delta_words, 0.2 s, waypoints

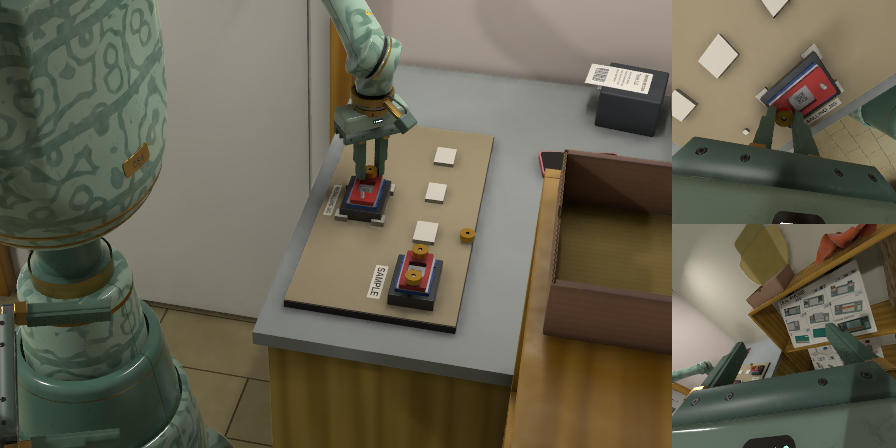R -205 687 660, 97 10 22, 17 37 -91, 110. L 62 1004 1432, 0 100 0, -92 0 -40, 23. Base. Camera 1071, 0 62 79, 100 -1 0

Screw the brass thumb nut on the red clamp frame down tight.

R right 0 L up 1 cw 3 close 10 B500500500
